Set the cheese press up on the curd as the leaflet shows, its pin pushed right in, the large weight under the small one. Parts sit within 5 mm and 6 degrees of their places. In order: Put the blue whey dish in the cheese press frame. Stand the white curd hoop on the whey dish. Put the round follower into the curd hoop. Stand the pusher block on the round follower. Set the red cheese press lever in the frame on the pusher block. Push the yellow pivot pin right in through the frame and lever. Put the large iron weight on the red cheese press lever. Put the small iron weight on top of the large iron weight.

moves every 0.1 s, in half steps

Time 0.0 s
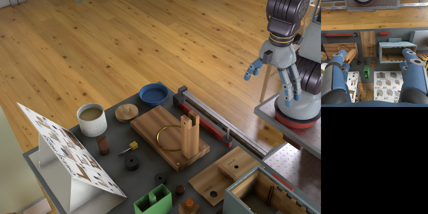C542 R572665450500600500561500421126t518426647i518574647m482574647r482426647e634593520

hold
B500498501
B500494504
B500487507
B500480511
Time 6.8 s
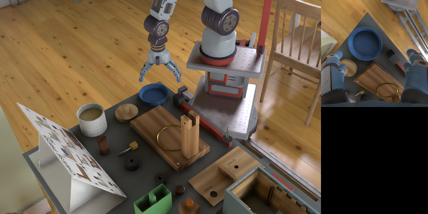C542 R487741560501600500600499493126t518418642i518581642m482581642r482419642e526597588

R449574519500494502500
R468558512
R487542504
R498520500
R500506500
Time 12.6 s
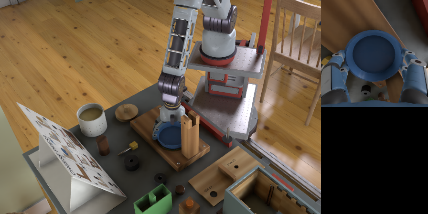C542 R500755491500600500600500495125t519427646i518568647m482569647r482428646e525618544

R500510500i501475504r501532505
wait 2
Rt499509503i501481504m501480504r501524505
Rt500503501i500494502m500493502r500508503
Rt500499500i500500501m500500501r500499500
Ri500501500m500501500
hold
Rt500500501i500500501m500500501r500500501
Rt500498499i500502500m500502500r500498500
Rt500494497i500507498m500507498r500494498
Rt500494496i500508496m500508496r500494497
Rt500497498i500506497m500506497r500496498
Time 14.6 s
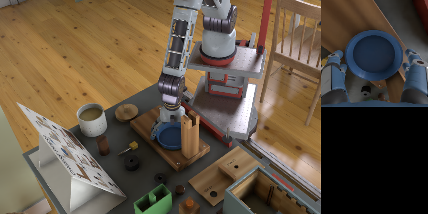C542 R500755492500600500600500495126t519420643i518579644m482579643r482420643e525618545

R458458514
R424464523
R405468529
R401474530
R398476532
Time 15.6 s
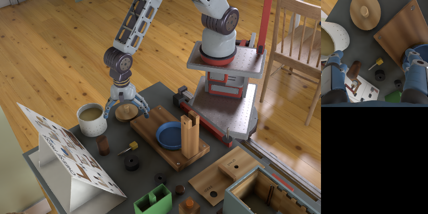C542 R453738507500600500600500495126t519420643i518579644m482579643r482420643e506618559

R398476532
R398474532
R398474532
R403480530
R415502526
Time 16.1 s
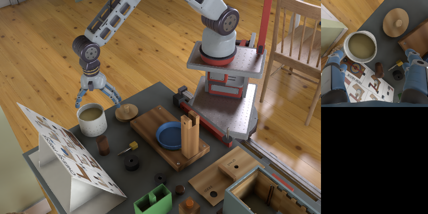C542 R425731515500600500600500495126t519420643i518579644m482579643r482420643e493624564

R436526521
R466538511
R490534503
R498520498
R500508500
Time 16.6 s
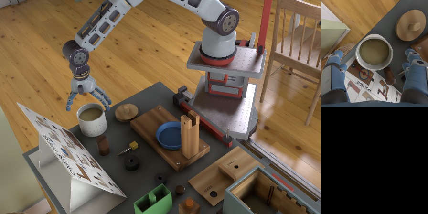C542 R416739518500600500600500495126t519420643i518579644m482579643r482420643e486631563

hold
hold
R501512496t500503501i500497501m500501500r500501501
R499526494t500506503i500494503m500497502r500505503
R499534494m500494504r500508503
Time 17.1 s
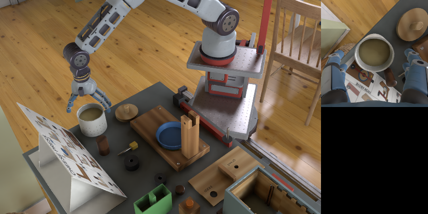C542 R416742517500600500600500495126t519423645i518577645m482579643r482421644e485632562

R499532496m500490503r500506502
R500528498t500502501i500496501m500496502r500504501
R500522500i500496500m500496500r500504500
R500510500t500502500m500498500
R500504500t500503500r500502500
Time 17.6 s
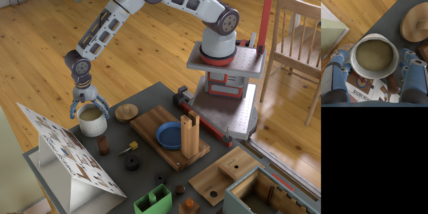C542 R416748517500600500600500495126t519427647i518570647m482570646r482431646e483636561

Rt500502501i500496501m500495502r500505502
Rt500508502i500487503m500487503r500512503
Rt500502500i500499500m500499500r500501500
Rt500504499i500499499m500499499r500501499
Rt500505498i500499498m500499498r500501498
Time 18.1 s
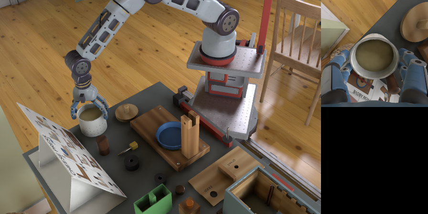C542 R416748517500600500600500495114t519434647i518565647m482564648r482436647e483636561

Rt500509499i500493499m500493499r500507499
Rt500510499i500490499m500490499r500510499
Rt500504501i500496501m500497501r500504501
Rt500512502i500479502m500479502r500521502
Rt500527501i500458498m500458498r500542498
Rt500537497i500444491m500444491r500556491
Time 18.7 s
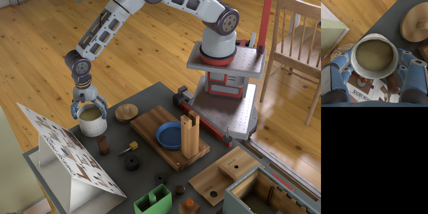C542 R416748517500600500600500495098t519443647i518557647m482557648r482443647e483635561

hold
R500498500r500555490
R502480500
R512462498
R542454488t499535497i500447491m500447491r500553491
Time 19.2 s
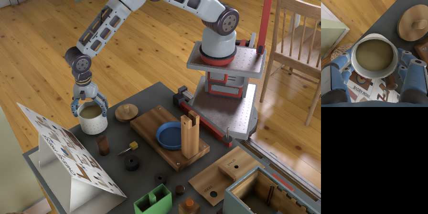C542 R418744516500600500600500495097t520444647i518557647m482556648r482444647e485633562

R574456476t499534498i500448492m500449492r500552492
R593460469t499533497i500449492m500450492r500551492
R599468470t499532498i500450493m500451493r500550493
R601474470
R601472470t499531498i500451493m500452493r500549493
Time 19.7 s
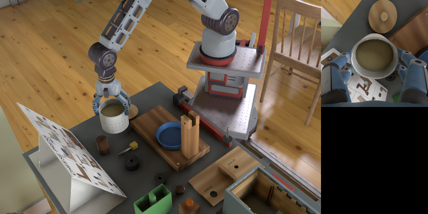C542 R444735508500600500600500495097t519444647i518557647m482556648r482444647e501620561

R602470468
R602472468i500452493r500548493
R601472470
R601472470
R602472468
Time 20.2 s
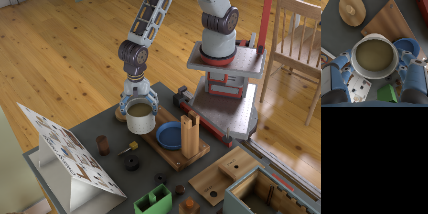C542 R472729500499600500600501495097t519444647i518557647m482556648r482444647e517611560

R602472468
R601472470i501452494m501453494
R599476472
R584498476
R563522481
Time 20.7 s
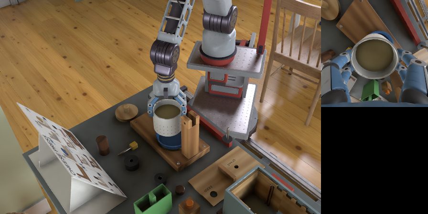C542 R497726492499600500600501495097t519444647i518557647m482556648r482444647e531606560

R532534488
R510532497
R500518500
R500504500
hold
hold
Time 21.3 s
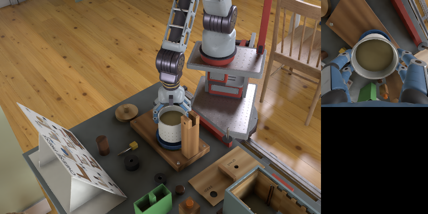C542 R500732491500600500600500495097t519444647i518557647m482556648r482444647e531608556

R500502500
R498510500
R498514500
R500514500
R500516500
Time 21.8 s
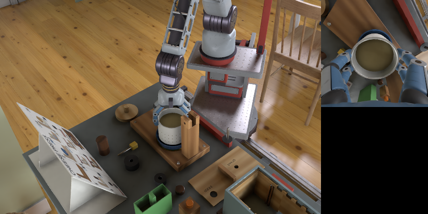C542 R500735491500600500600500495097t519444647i518557647m482556648r482444647e530609555

R500518500
R500516502i501452493m501452493r501548493
R500512502i501452493m501452493r501548493
R500504500i501452493m501452493r501548493
Ri501452494m501453494r501548494
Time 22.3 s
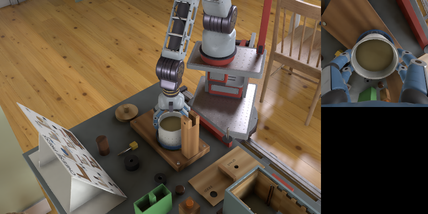C542 R500740491500600500600500495097t519444647i518557647m482556648r482444647e529611553

Ri501452494m501453494r501548494
Ri501452494m501453494r501548494
R500502500t499522500i501463498m501464498r501537498
Rt500508501i500487501m500488501r500513501
Rt500499500i500501500m500501500r500499500
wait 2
Rt500499500i500500501m500500501r500500501
Rt500498500i500502501m500502501r500498501
Rt500492499i500507500m500507500r500493500
Rt499491499i500509499m500510499r500491499
Rt499494500i500507499m500507499r500493499
Rt499498500i500503499m500503499r500497499
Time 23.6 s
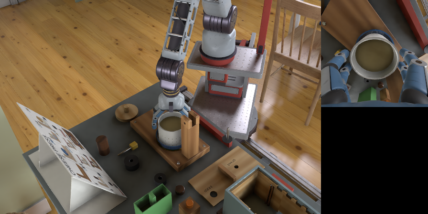C542 R500740491500600500600500495120t519432647i518568647m482568647r482432647e529611552

Ri500500499m500500499
Ri500499500
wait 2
R498480502t500504500i500496500m500497500r500503500
R493460509t500508500i500493500m500493500r500507500
R469454532t500510500i500490500m500490500r500510500
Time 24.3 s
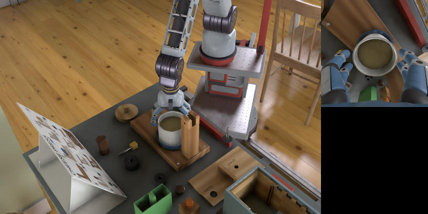C542 R499737492500600500600500495114t518435647i518565647m482566647r482434647e530609555

R444460552t500509500i500490500m500489500r500511500
R430466567t500507500i500489500m500489500r500511500
R427470572t500505500i500489500m500489500r500511500
R425470574t500505500i500489500m500489500r500511500
R425472574t500506500i500489500m500489500r500511500
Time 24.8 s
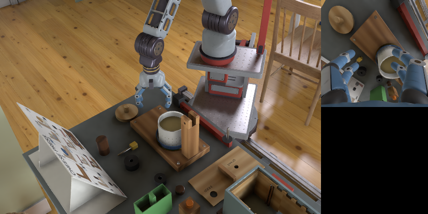C542 R481726510500600499600500495084t518448647i518548647m482548647r482452647e525604568

R424484576t500507500i500489500m500488500r500512500
R422498576t500508500i500488500m500488500r500512500
R425518572t500509500i500488500m500488500r500512500
R427536568t500509500i500489500m500489500r500510500
R432552567t500509500i500495500m500495500r500505500
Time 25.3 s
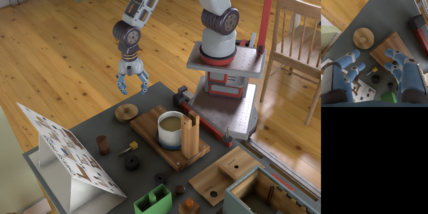C542 R461728530501600499600499495055t518460647i518531647m482531647r482469647e516604576

R439562560t500509500i500496500m500496500r500504500
R455574542t500510500
R474580525t500507499i500487497m500487497r500513497
R490566511t500501500i500499500m500499500r500501500
R497544504t500501500
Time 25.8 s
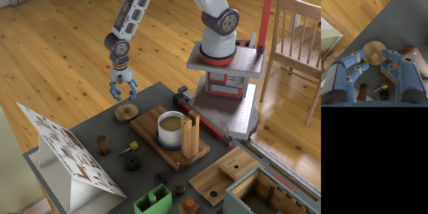C542 R451745540501600500600499495034t518472646i518522646m482522645r482477646e502612574

R500522500
Rt500502500
hold
hold
R500512498
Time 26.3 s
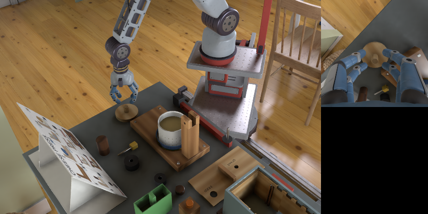C542 R450749540500600500600500495037t518473646i518526647m482526647r482474647e501614573

R501526496
R501534496
R500534498
R500528500
R500522500
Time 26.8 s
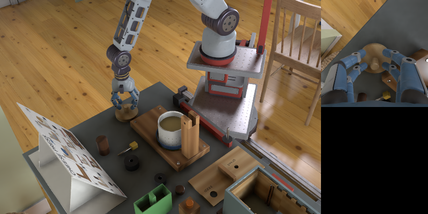C542 R451757539500600500600500495037t518473646i518526647m482526647r482473647e497618570

hold
hold
hold
Rm500491501r500509501
hold
Rm500490501r500510501
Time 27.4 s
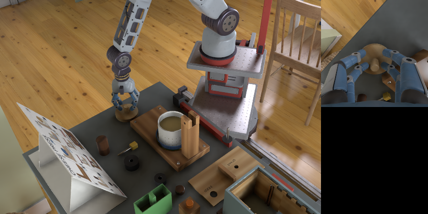C542 R451759539500600500600500495037t518473646i518526647m482521647r482479648e496619569

Rm500489499r500512499
Rm500490499r500509499
Rm500487497r500513497
Rm500486497r500514496
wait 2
R500482502
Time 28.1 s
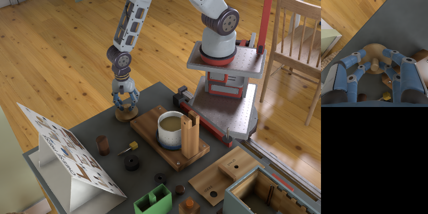C542 R451758539500600500600500495037t518473646i518526647m482516649r482484649e496618569

R500458500
R507430495500498500500
R514412486
R530406474500498500500
R544414462500496500500
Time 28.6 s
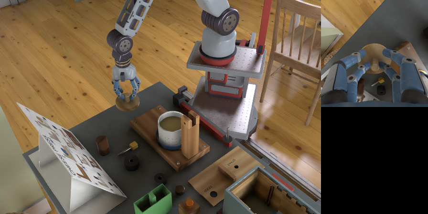C542 R455737535500600500600500497037t518473646i518526647m482517650r482484649e508609574

R558424452500494500500
R565436443500492498500
R570450437500492498500
R574462434500492498500
R579474431500492500500
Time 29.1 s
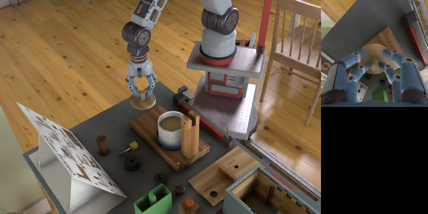C542 R474723519500600500600500504037t518473646i518526647m482517650r482484649e523602574

R579486429500492500500
R581494427500492498500
R581496429498492498500
R577498432498492500500
R567500441498494500500
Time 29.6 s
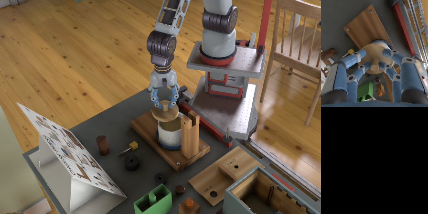C542 R495722499499600500599501511037t518473646i518526647m482517650r482484649e532603567

R542512462500496498500
R518522484
R505520495
R500506500498500500500
hold
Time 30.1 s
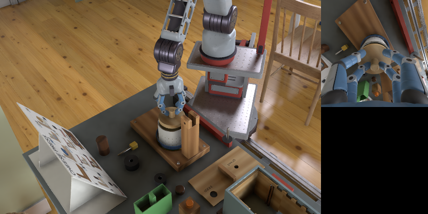C542 R499725496500600500599500513037t518473646i518526647m482517650r482484649e533604562

hold
R502506498
R502514498
R502518498
R500518500
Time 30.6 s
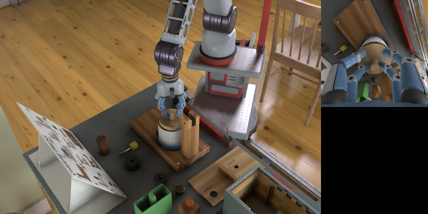C542 R499727496500600500599500513037t518473646i518526647m482517650r482484649e532605561

R500522500
R500524500
R500520500
R500514500
R500508500
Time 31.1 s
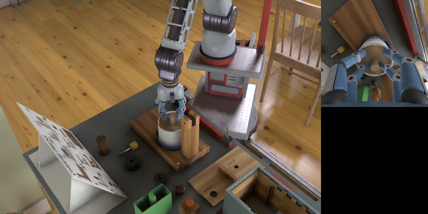C542 R499733496500600500599500513037t518473646i518526647m482517650r482484649e531607559

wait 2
Rm500490497r500510497
Rm500497499r500504499
Rm500501500r500499500
Rt500499500i500501500
Rt500498500i500502500m500501500
Rr500499500
Rt500496500i500504500m500503499r500497499
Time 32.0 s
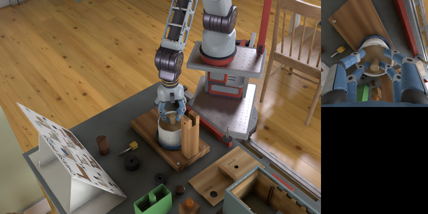C542 R499733496500600500599500513041t518471646i518528647m482519650r482481650e531607558

Rt500493500i500506500m500506498r500494498
Rt500491500i500509500m500510498r500490498
Rt500494500i500506500m500510498r500489498
Rt500498500i500503500m500510499r500490499
Rt500501500i500499500m500506499
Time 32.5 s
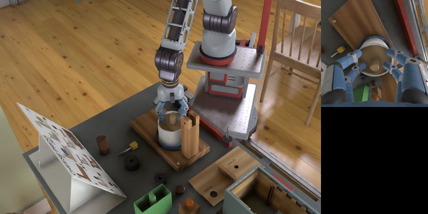C542 R499733496500600500599500513057t518463646i518536647m482531647r482469647e531607558

R500498500t500502500i500498500r500497500
R500482500t500502501i500497500
R496462499t500503500
R480444497t500503500
R459438492
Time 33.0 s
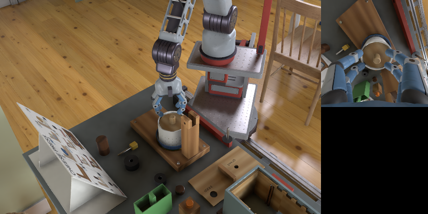C542 R496724495500600500599500513050t518467647i518533647m482533647r482467647e532605562

R433468488
R412504483
R400526481
R400530481
R402532482
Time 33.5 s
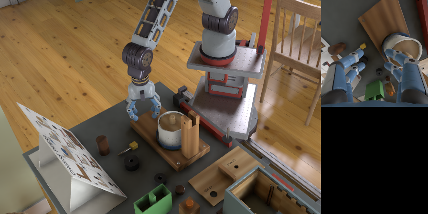C542 R472726491501600500599499513050t518467647i518533647m482533647r482467647e520612557

R404530482
R402530482
R402530482
R401530484
R404530482
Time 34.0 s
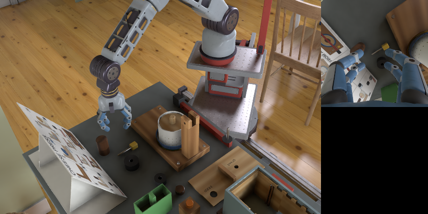C542 R448734486501600500599499513050t518467647i518533647m482533647r482467647e503627549

R410530483
R421530485
R451530491
R480530497
R498518500
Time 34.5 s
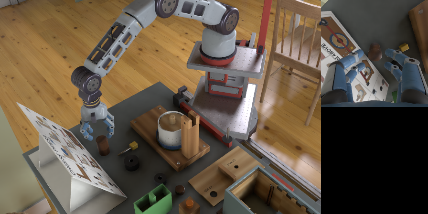C542 R431742483501600500599499513050t518467647i518533647m482533647r482467647e492641545

hold
hold
hold
R501514496
R501528494
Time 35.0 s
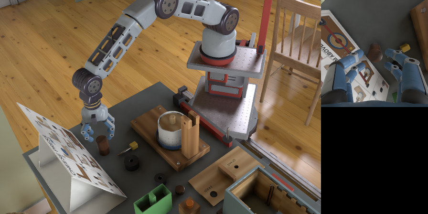C542 R431744483500600500599500513050t518467647i518533647m482533647r482467647e492642544

R501538496
R502536498
R500532498
R500524500
hold
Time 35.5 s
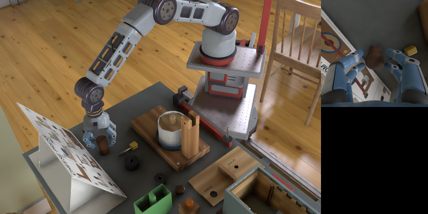C542 R431753483500600500599500513050t518467647i518533647m482533647r482467647e490646542

R500502500
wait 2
Rt500504500i500496500m500496500r500504500
Rt500507500i500492500m500493500r500507500
Rt500510500i500490500m500490500r500510500
Rt500511500i500489500m500489500r500511500
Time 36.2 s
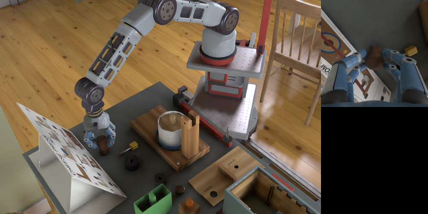C542 R431753483500600500599500513033t518476647i518525647m482525647r482475647e490646542

Rt500505500i500495500m500495500r500505500
Rt500509497i500486496m500487496r500514496
Rt500520491i500470486m500470486r500529486
Rt500531484i500457474m500457474r500542475
Rt499530483i500458473m500458474r500542474
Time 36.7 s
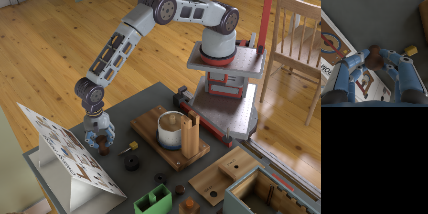C542 R431753483500600500599500513020t520482645i518518645m482518645r482481646e490646542

Rt499529484i500459474
R502490500i500459475
R502474500
R518456503t498527486
R544446506
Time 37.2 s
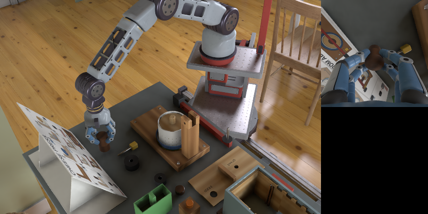C542 R434746483500600500599500513019t520483645i518519645m482518645r482481645e492643543

R565442509
R577444511
R583446510
R585446510
R585446510
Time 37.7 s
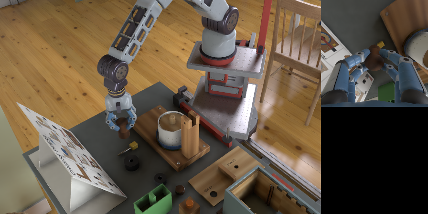C542 R456731486500600500599500513019t520483645i518518645m482518645r482481645e506624549

R585446512
R585446512
R585446510
R583446510
R583446510
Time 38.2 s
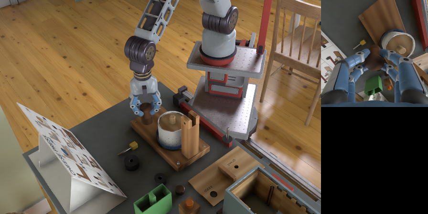C542 R479717489500600500599500513019t520483645i518518645m482518645r482481645e523610558

R585446512
R585446512
R575466511i501459475m501459475r501541474
R560498507i501459475m501459475r501541474
R538524503i501459475m501459475r501541474
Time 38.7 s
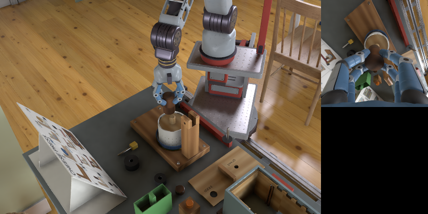C542 R498709491500600500599500513019t520483645i518519645m482518645r482481645e535602566

R516530502i501459475m501459475r501541475
R502524500i501459475m501459475r501541475
R500512500i502459475m502459475r502541475
Ri502459475m502459475r502541475
Rt497527486i502459475m502459475r502541475
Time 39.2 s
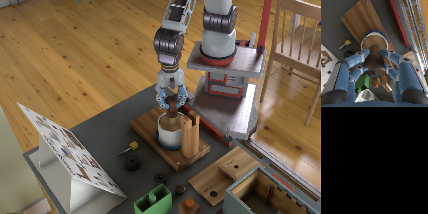C542 R500713491500600500599500513019t520483645i518519645m482518645r482481645e535603565

Ri502459475m502459475r502541475
R500502498i502459475m502459475r502541475
R500508498i502459475m502459475r502541475
R500514498i502459475m502459475r502541475
R500516498i502459475m502459475r502541475
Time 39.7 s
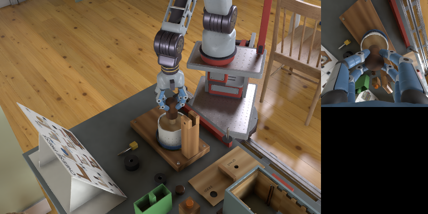C542 R500716491500600500599500513019t520483645i518518645m482519645r482482645e534603564

R500518498i502459475m502459475r502541475
R500520500i502459475m502459475r502541475
R500524500i502459475m502459475r502541475
R500526500i502459475m502459475r502541475
R500524500i502459475m502459475r502541475
